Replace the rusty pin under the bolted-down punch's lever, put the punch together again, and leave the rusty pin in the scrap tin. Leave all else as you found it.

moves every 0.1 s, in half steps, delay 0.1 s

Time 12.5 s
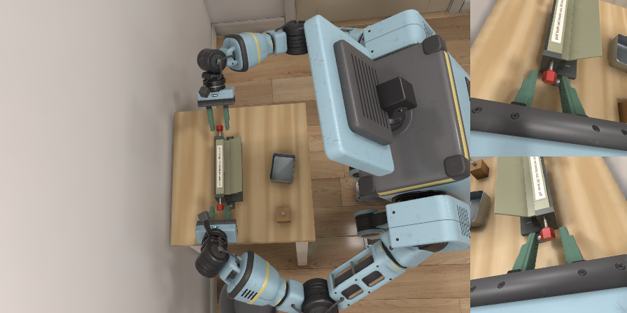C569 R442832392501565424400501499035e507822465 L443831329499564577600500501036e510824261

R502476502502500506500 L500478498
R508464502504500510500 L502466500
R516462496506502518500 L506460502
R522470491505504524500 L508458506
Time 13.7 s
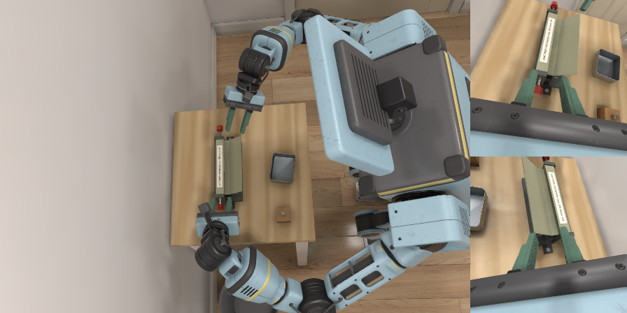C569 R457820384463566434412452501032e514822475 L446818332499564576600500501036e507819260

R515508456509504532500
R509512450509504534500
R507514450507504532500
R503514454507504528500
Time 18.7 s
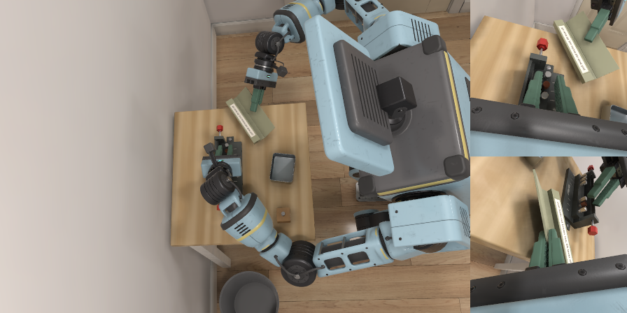C569 R470836408472549418449420469003e546814501 L448828376500565576600500500021e500824287

L500522500
L500512500
hold
L500502500
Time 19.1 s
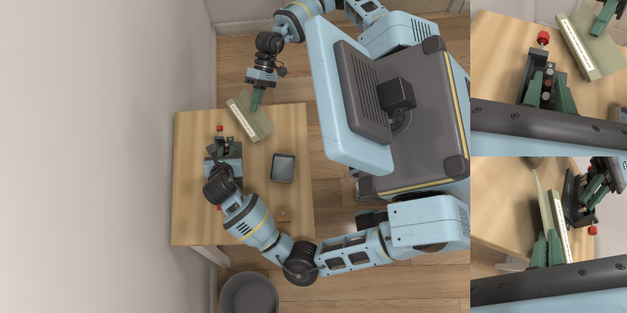C569 R470836408472549418449420469003e546814501 L448832377500565576600500500021e501826287

L500500500500500500479
hold
hold
R502498500
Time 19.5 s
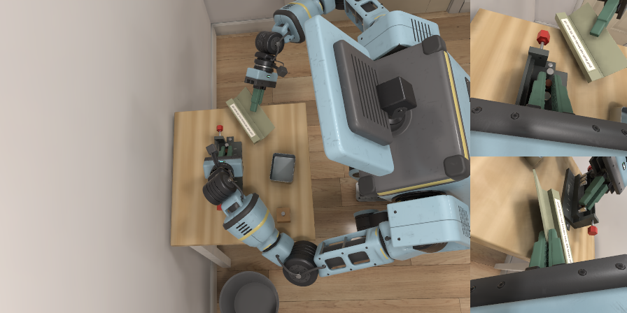C569 R470836408472549418449420469003e546814501 L448833377500565576600500500011e501826287

hold
R500498500
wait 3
L500496500
L500492500
L500478500
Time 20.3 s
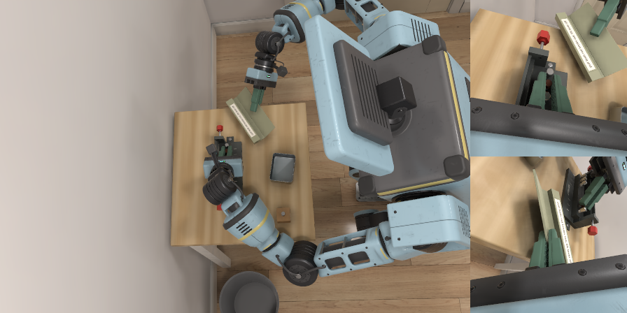C569 R470836408472549418449420469003e546814501 L448832377500565576600500500011e501825287

L500462500
L502448498
L508448496498500500500
L528460491490500500500
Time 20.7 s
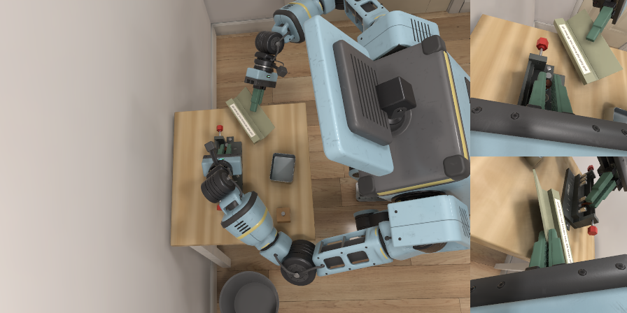C569 R470836408472549418449420469003e546814501 L448825377500565576600500500011e498821287

L548486483480500500500
L567504480472500499500
L581514476466500499500
L587518474464500499500
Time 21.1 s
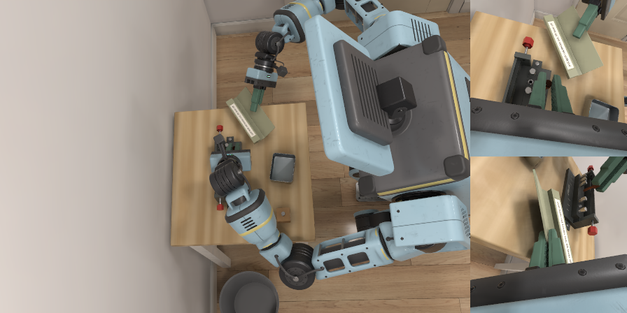C569 R470836408472549418449420469003e546814501 L457822374500574567600500501011e498818283

L587516474464500499500
L587516474462502499500e496490502
L587516474464502499500e492476502
L577512478468500499500e486454492
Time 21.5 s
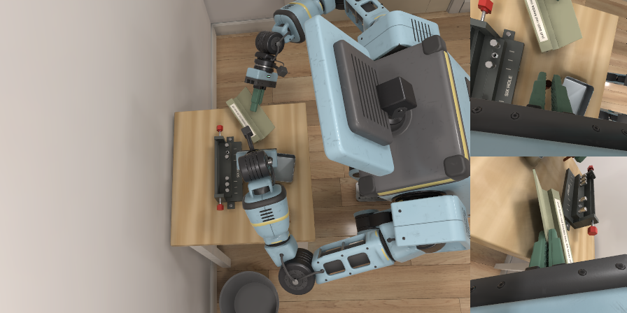C569 R470836408472549418449420469003e546813501 L478826368500591542600500500011e497814281

L562510481472500499500e484442490
L540506487482500498500e490460496
L520502494492500498500e496484500
L508502498e498498500
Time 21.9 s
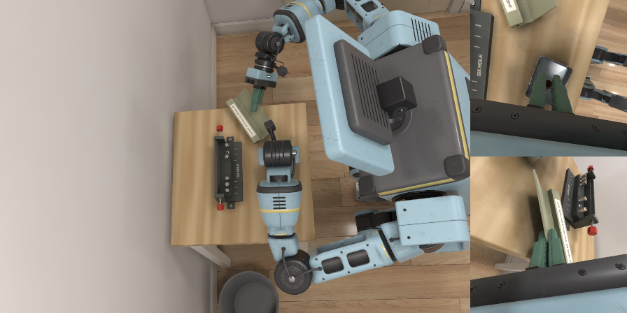C569 R470836408472549418449420469003e546813501 L490828364500597526600500501011e495806280

hold
hold
hold
L500502500
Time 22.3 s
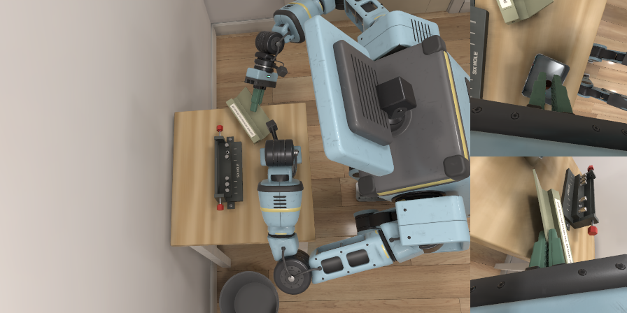C569 R470836408472549418449420469003e546814501 L490828364500597526600500501011e495806280

L500508500
L500518500
L500528500
L500534498
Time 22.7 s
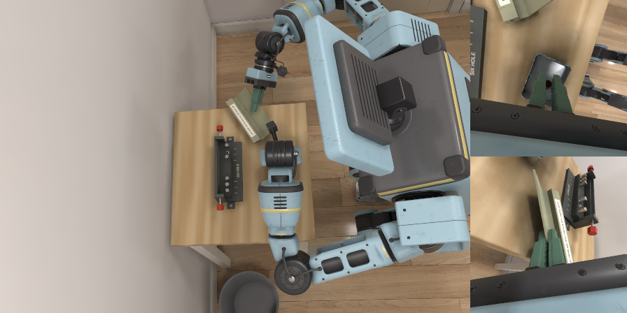C569 R470836408472549418449420469003e546814501 L490830364500597526600500501011e495807279

L498532498
L500524500
L500514500
hold
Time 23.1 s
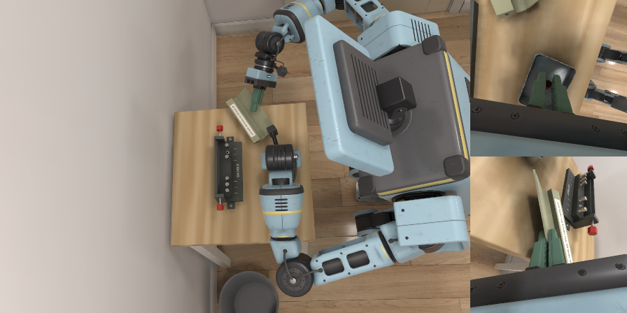C569 R470836408472549418449420469003e546814501 L490836364500597526600500500011e496811278

hold
hold
L500506500498500500516
hold
hold
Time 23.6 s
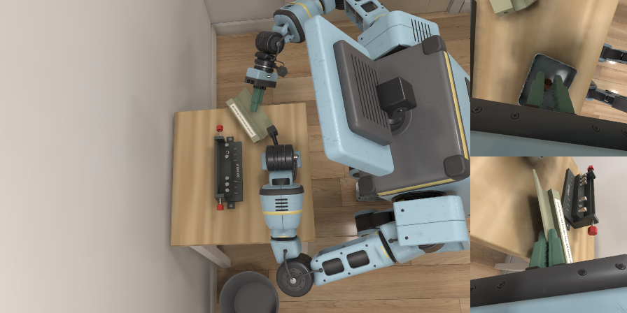C569 R470836408472549418449420469003e546814501 L490838364500597525600500501022e497811278

hold
hold
hold
L500494500502500500500
L500488496506500500504
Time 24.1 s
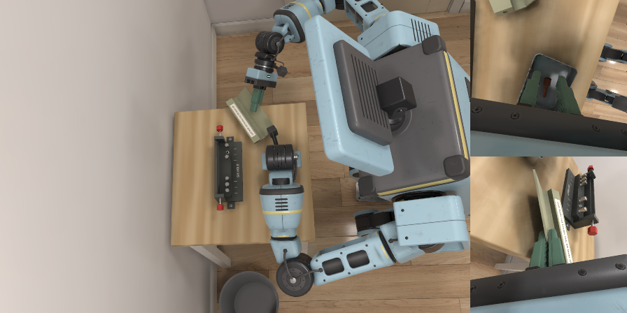C569 R470836408472549418449420469003e546814501 L490837364500597525600500501027e497811278

L500476484512500500500
L499468470520500500500
L497470450528500501500
L498478430532500499500
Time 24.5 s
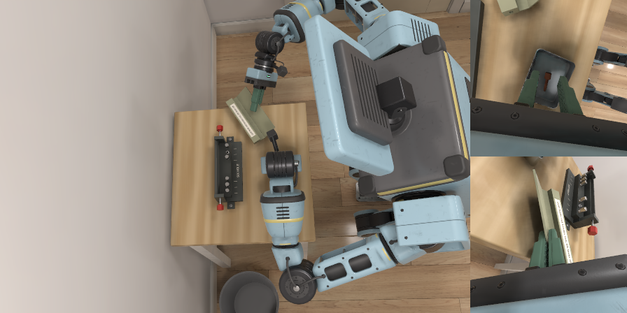C569 R470836408472549418449420469003e546814501 L490832359500593536600500501031e501813267

L498484416534500499500
L498488410536500501500
L498492406536500501500
L498492408534502501500
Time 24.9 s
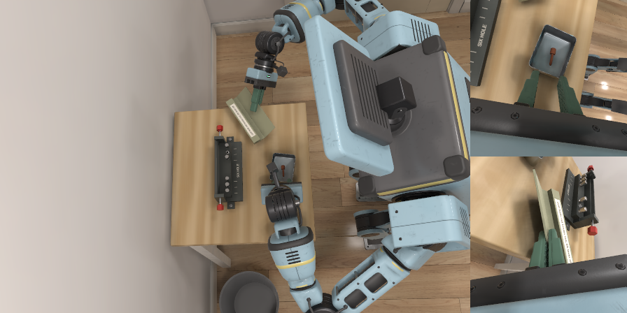C569 R470836408472549418449420469003e546814501 L490829344500583556600500501031e515817248

L498492418530502499500
L498492434526500499500
L497494458516500500500e553484463
L499498478508500500500e526488483
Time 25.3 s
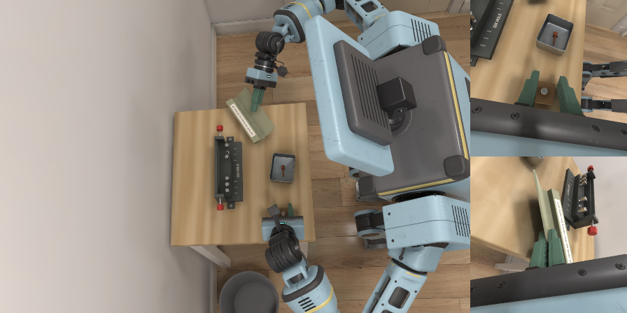C569 R470836408472549418449420469003e546814501 L489827325500566575600500500031e539816230

L500500492
hold
hold
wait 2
L500504502500500500491
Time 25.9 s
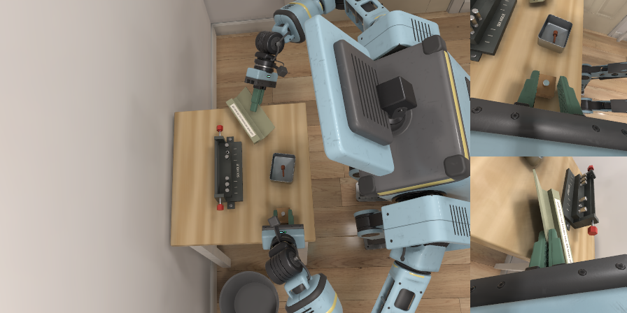C569 R470836408472549418449420469003e546813501 L489827323500565576600500500031e540815229

L500508504
L500516508
L500524512
L502528510
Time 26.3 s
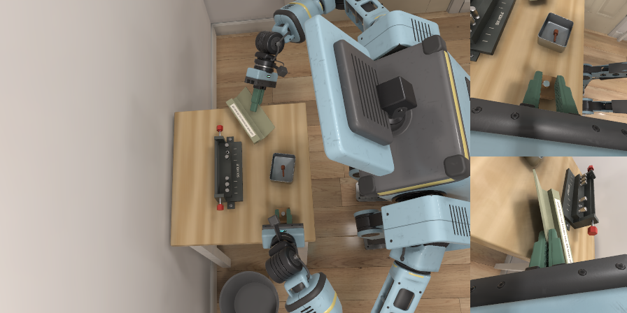C569 R470836408472549418449420469003e546813501 L489829325500565576600500500022e540816229

L502526504
L500518500
L500510500
L500504500
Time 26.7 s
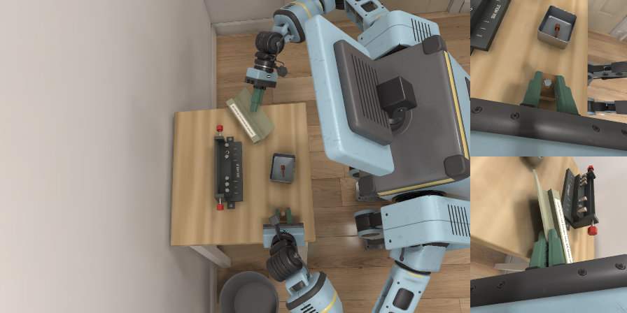C569 R470836408472549418449420469003e546813501 L489834326500565576600500500022e541818230

hold
L500500500500500500479
hold
hold
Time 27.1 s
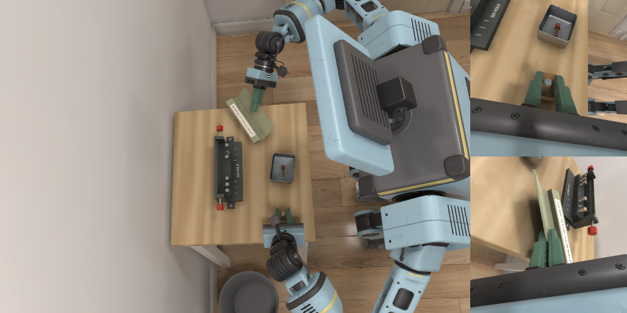C569 R470836408472549418449420469003e546813501 L489834326500565576600500500013e541818230

hold
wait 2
L500496500
L500490500
L500476500
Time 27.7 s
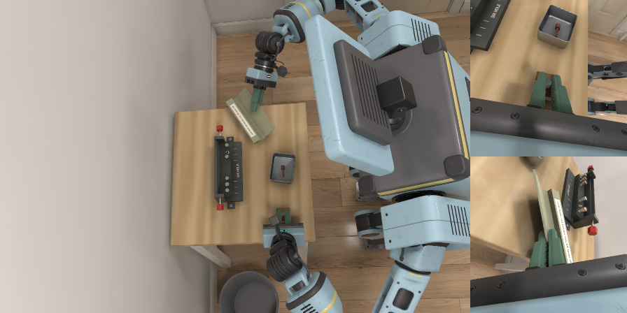C569 R470836408472549418449420469003e546813501 L489834326500565576600500500011e541818230

L500464500
L498456504
L492456512
L473466535
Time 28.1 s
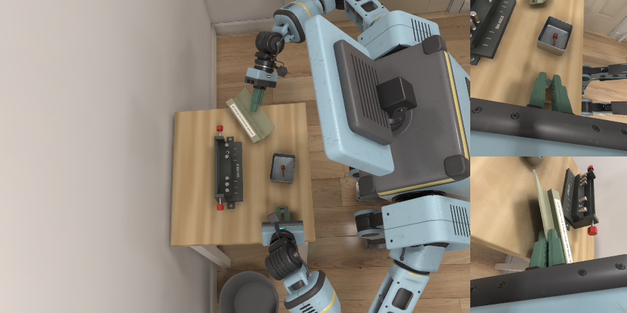C569 R470836408472549418449420469003e546813501 L488825327500565576600500500011e537816231

L453480557
L438490575
L432494584
L432496588
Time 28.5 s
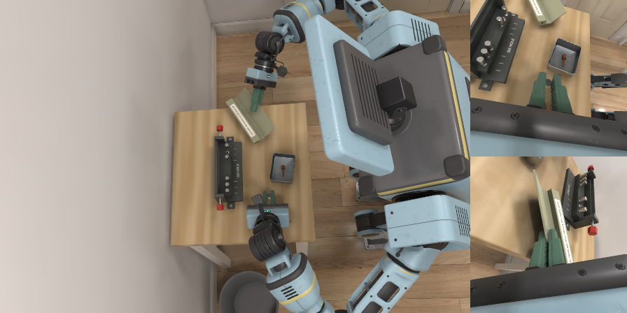C569 R470836408472549418449420469003e546813501 L476822341501565576600499500011e519819245

L430496588
L428498586
L428498586
L430496584
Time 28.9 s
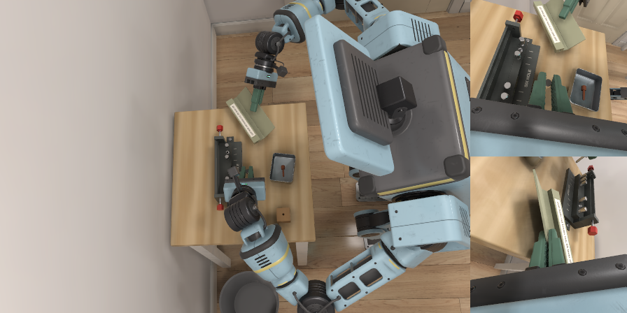C569 R470836408472549418449420469003e546813501 L461821360501565576600499500011e505818265

L434498580
L444502567
L459506549
L475512527
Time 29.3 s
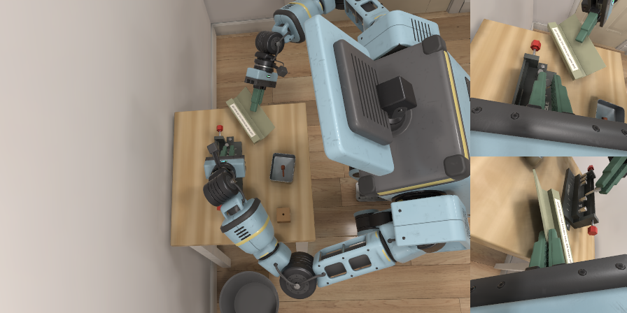C569 R470836408472549418449420469003e546813501 L449821375501565576600500500011e497814281

L490516510
L498514502
L500510498
hold
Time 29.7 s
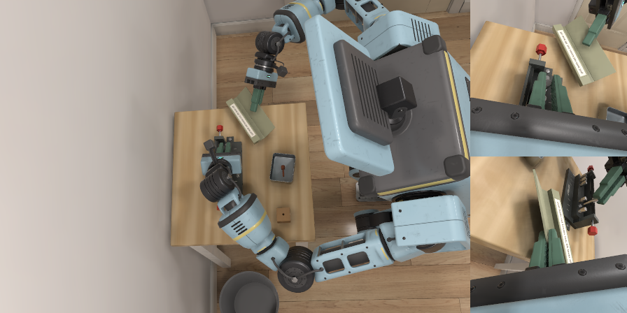C569 R470836408472549418449420469003e546814501 L448824376500565576600500500011e497815282

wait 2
L500500500
L500502500
L500506500
L500510500
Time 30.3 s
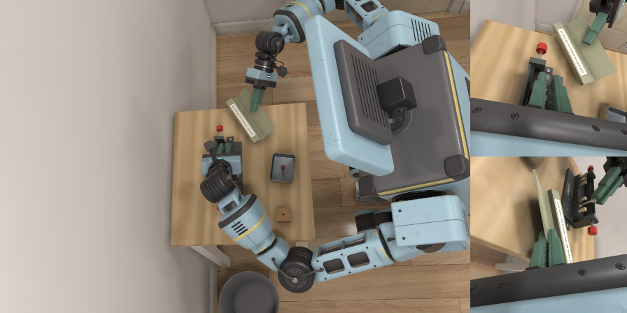C569 R470836408472549418449420469003e546813501 L448825376500565576600500500011e497816282

L500516500
L500520500
L500524500
L500522500
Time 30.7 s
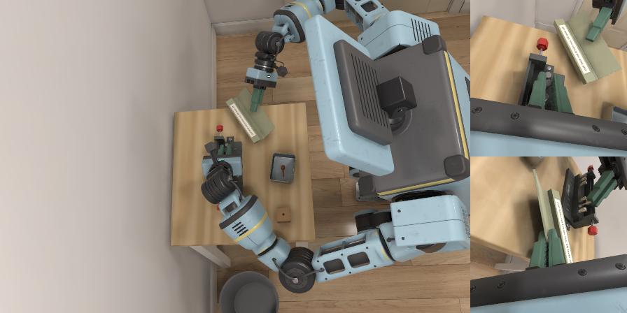C569 R470836408472549418449420469003e546813501 L448828376500565576600500500011e498817282

L500516500
L500508500
hold
hold
L500502500500500500512
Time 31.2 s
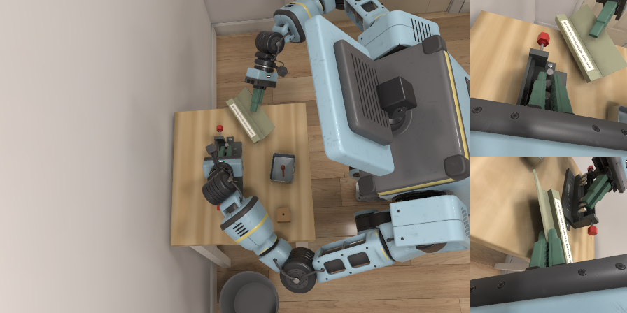C569 R470836408472549418449420469003e546813501 L448831376500565576600500500011e499819282

hold
hold
hold
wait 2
L500494500
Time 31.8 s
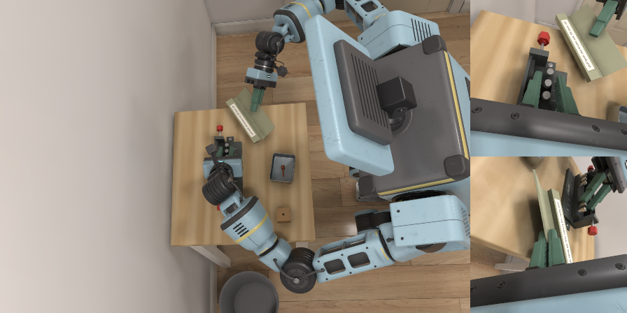C569 R470836408472549418449420469003e546813501 L448831376500565576600500500023e499819282

R500498498 L500486498
R500494492500502500500 L502470492
R500484482500506500500 L500456482500500500514
R499468460500512502500 L497458458
